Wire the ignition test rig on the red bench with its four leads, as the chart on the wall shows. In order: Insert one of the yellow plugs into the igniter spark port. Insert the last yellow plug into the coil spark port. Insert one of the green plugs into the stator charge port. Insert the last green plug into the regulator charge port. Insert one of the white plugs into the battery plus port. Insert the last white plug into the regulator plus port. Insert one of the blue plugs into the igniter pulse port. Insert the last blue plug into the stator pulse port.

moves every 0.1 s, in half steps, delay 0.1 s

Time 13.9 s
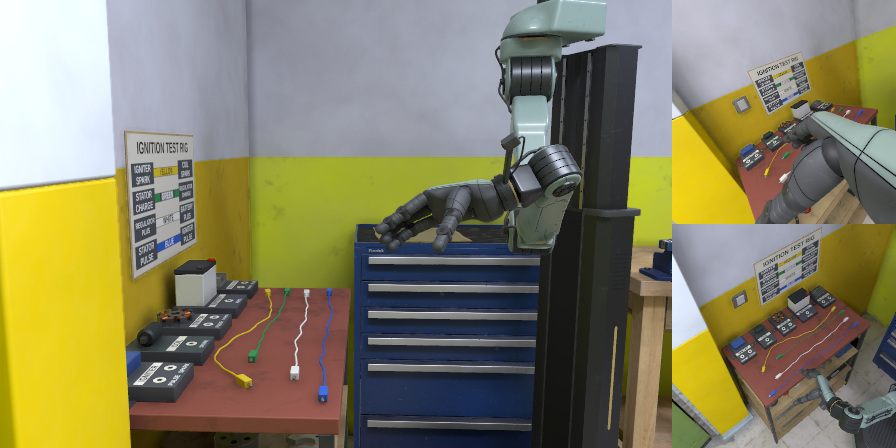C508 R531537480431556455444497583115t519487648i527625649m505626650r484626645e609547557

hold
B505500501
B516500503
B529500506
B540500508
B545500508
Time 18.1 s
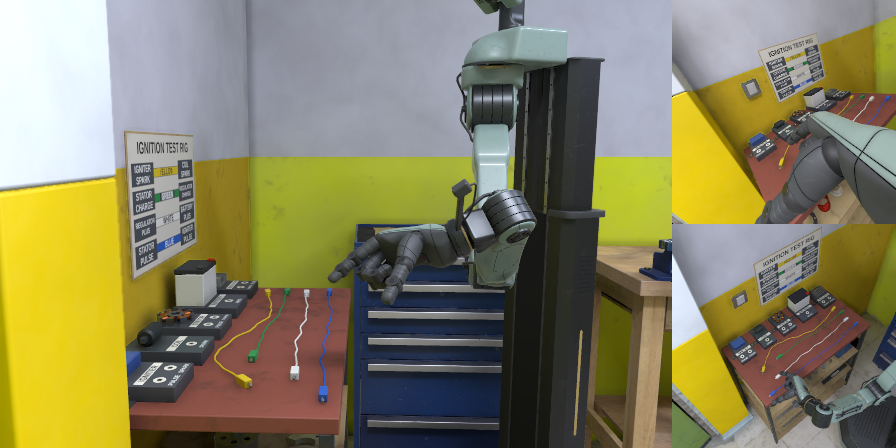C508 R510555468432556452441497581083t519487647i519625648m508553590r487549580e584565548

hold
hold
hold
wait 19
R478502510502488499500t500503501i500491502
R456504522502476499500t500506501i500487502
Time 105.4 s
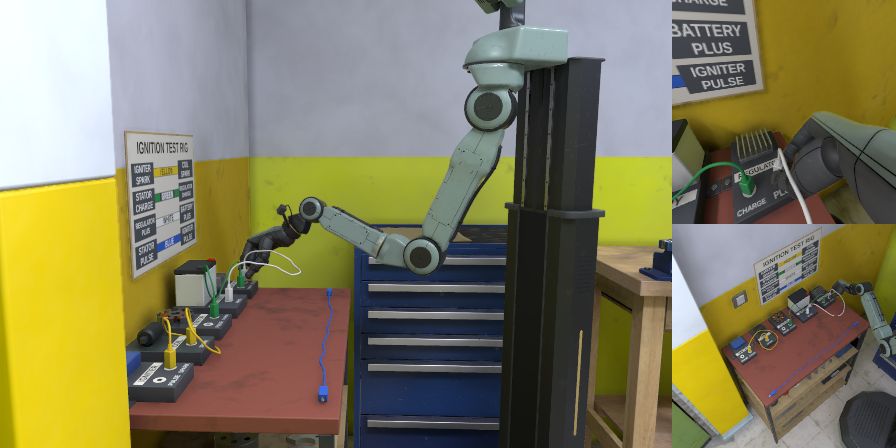C508 R436589639461581457427501568000t522544648i522571651m508554576r487551568e559571614

R501518496502498499500t501526489i504472488
R503526495t501527489
R503532495502500499500
R502538493502500499500
R502538493502500499500
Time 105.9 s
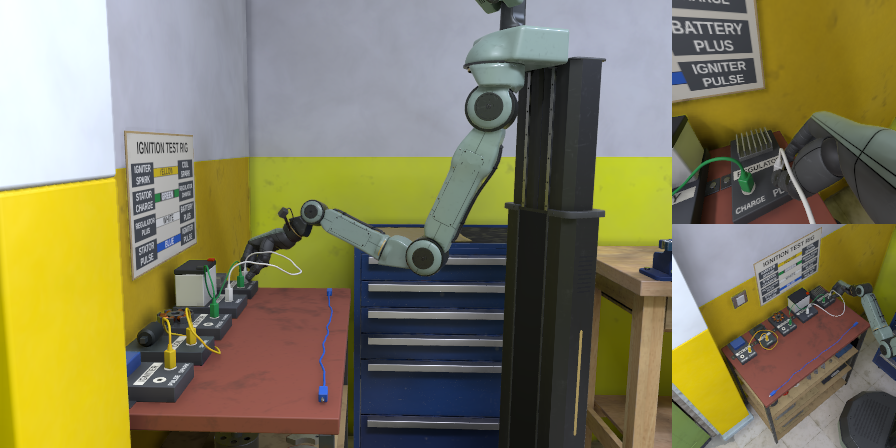C508 R436590639459581458427498568000t522544648i521571650m508554576r487551568e560572613

R505544495503500497500
R505544495
hold
hold
R501522496
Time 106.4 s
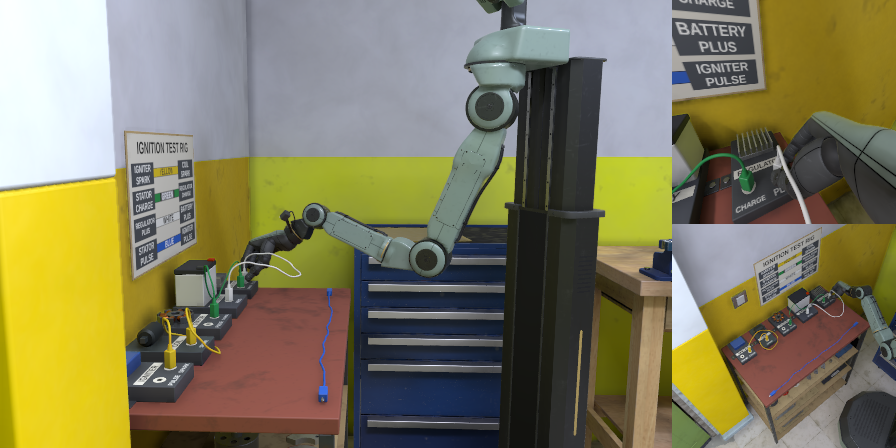C508 R436591638457581460427495568000t523545648i521572651m508554576r487551568e562572613

R499504498
R499498498
R502496499499500498500
R502496499
hold
hold
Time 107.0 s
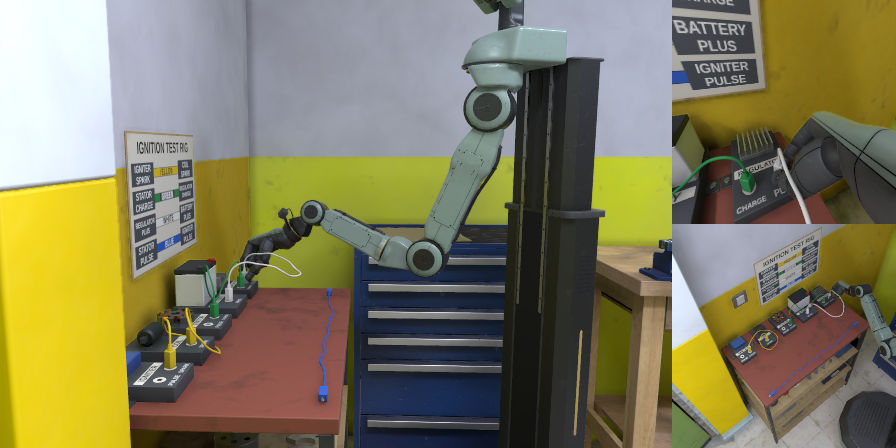C508 R436590638459582460427497568000t521544648i521572651m508554576r487551568e561572613

R502500499t501513496i503485495
R502504499t501500500i500499500
Rt500499500i500501500
hold
Rt500499500i500500499
R502500501
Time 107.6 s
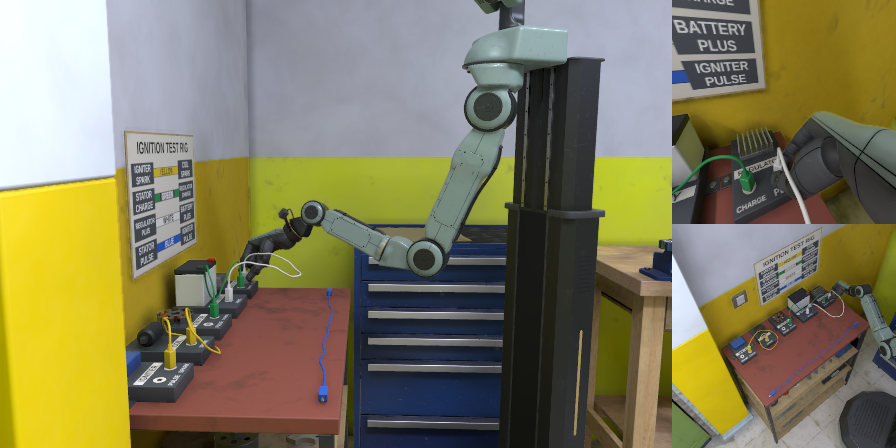C508 R436590638459582460427497568003t522542648i521574651m508554576r487551568e561572613

R508486506t499495500i499504500m500500501r500500501
R516470512500498500500t499492500i499507499m500500502r500498506
R527454509498496501500t498492500i499506499m500499508r500499506
R536444496498496501500i500502499m500499506r500499507
R542450466498492501500i500499500m500497506r500499506
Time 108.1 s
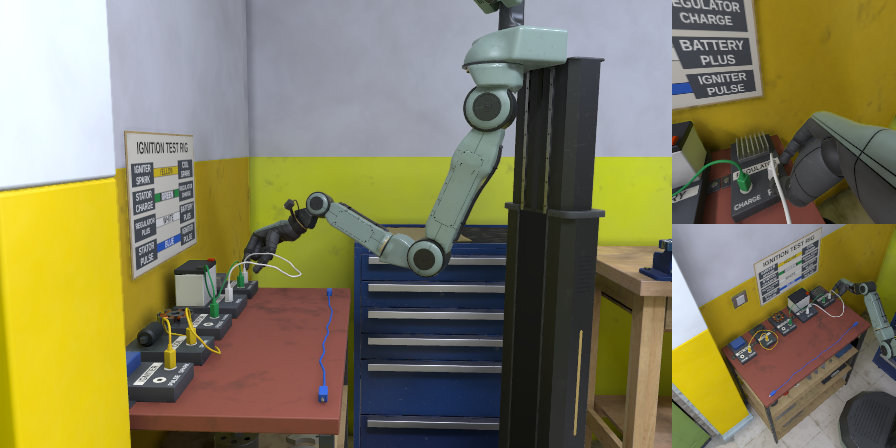C508 R442581640460581458426497567014t520534648i520581650m508553582r487550574e562573614

R546460433496490501500m500498505r500499505
R543472414496488501500r500499503
R539478408496486501500
R539484406496486499500m500501502r500500501
R536488405494486500500t500502500i500498500m499502502
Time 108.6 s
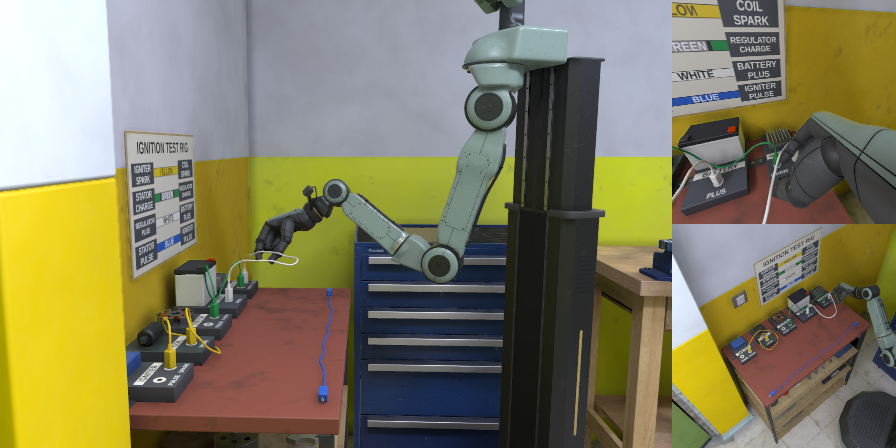C508 R454573618464580452419498559013t520533648i520580650m508551587r487548579e571576607

R534492404494484500500t500506499i500494499m500502499r500500497
R534492404494484502500t500507499i501493499m500500496
R533494402494486502500t500498500i500501500m500500502r500500501
R531496402496486501500m500500503
R530498405496486501500
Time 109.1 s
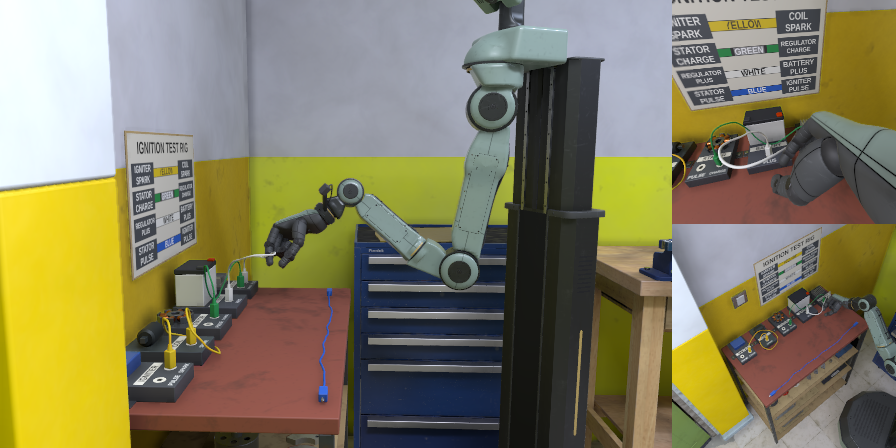C508 R464571590469578445412499548010t520535648i521578650m508552588r487548579e581578601

R530500405494486500500t500498501m500501501
R530500405494486500500
R530500405496488501500
R530502405496488501500
R527504403494486502500
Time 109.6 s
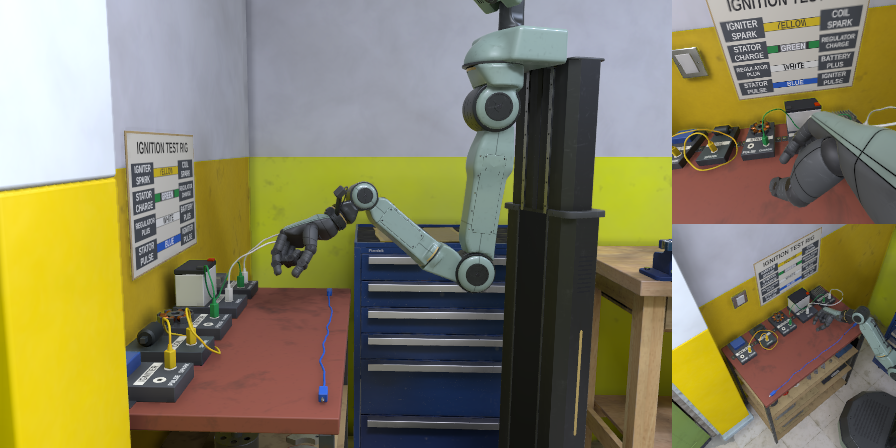C508 R473571564476575439407500537013t520533649i521579650m508553589r487549580e588579598

R526506404494486502500
R527508403494486500500
R527508403494486500500
R526508406496486501500
R526512404496486501500
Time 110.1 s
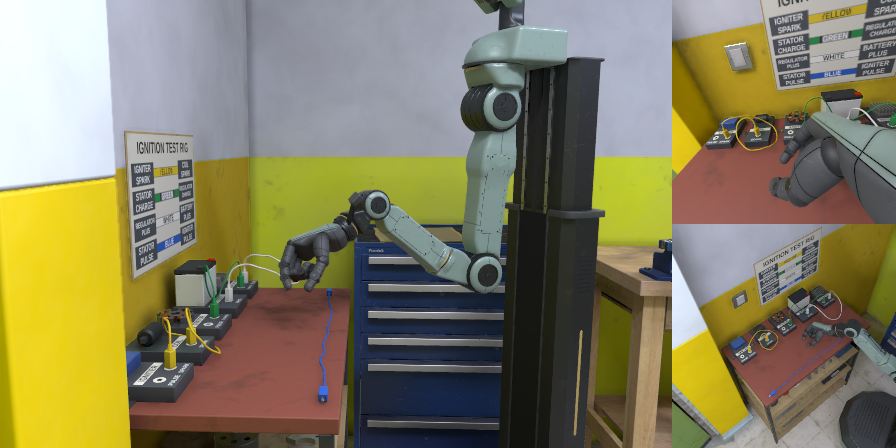C508 R481573536484573433403501525013t520533649i521579650m508553589r487549580e590579597

R524512404494488502500
R524516404494488502500
R524518404496486501500
R524520404496486501500
R522522405494488502500
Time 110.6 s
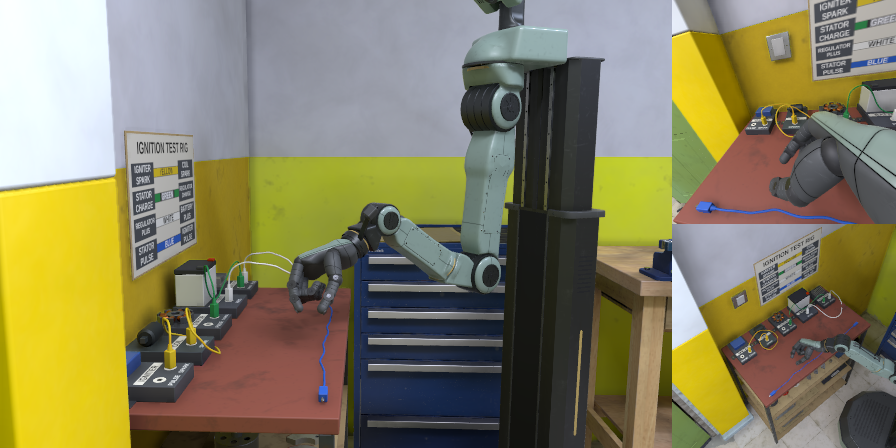C508 R489578509491570429401500513013t520533649i521579650m508553589r487549580e587579594

R520528407494488502500
R519532412496486501500
R516536421496488501500
R511540435496492499500
R506536453
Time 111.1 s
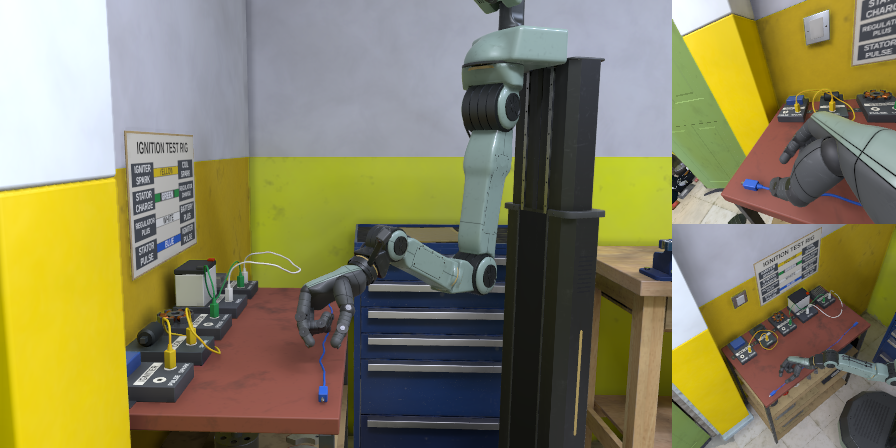C508 R494587486499567426400500502013t520533649i521579650m508553589r487549580e584578588

R500530471498498501500
R499520488
hold
hold
hold
